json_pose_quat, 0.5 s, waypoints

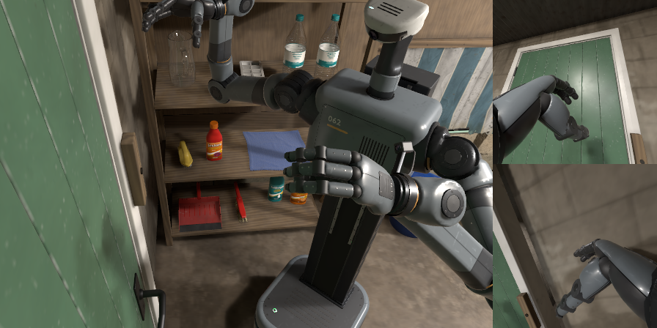R 335 -418 1486, 86 31 -40, 47 -80 38, 96, tips 17 -13 122, 29 106 124, 6 107 125, -18 107 121. L 536 45 1473, 40 -88 -23, -58 -5 -81, 61, tips 17 -8 124, 27 -85 125, 6 -85 125, -16 -86 121. Camera 914 213 1846, -61 -43 -67, -61 79 5
{"right": {"position": [0.335, -0.418, 1.486], "rotation": [0.022, 0.774, 0.316, 0.548], "gripper": 0.096, "thumb": [0.017, -0.013, 0.122], "index": [0.029, 0.106, 0.124], "middle": [0.006, 0.107, 0.125], "ring": [-0.018, 0.107, 0.121]}, "left": {"position": [0.536, 0.045, 1.473], "rotation": [0.047, 0.379, -0.687, 0.619], "gripper": 0.061, "thumb": [0.017, -0.008, 0.124], "index": [0.027, -0.085, 0.125], "middle": [0.006, -0.085, 0.125], "ring": [-0.016, -0.086, 0.121]}}

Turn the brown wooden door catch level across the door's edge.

{"right": {"position": [0.335, -0.418, 1.487]}, "left": {"position": [0.538, -0.060, 1.413], "rotation": [-0.250, 0.125, -0.744, 0.607], "gripper": 0.059, "thumb": [0.017, -0.010, 0.124], "index": [0.027, -0.083, 0.125], "middle": [0.006, -0.085, 0.124], "ring": [-0.016, -0.085, 0.121]}}
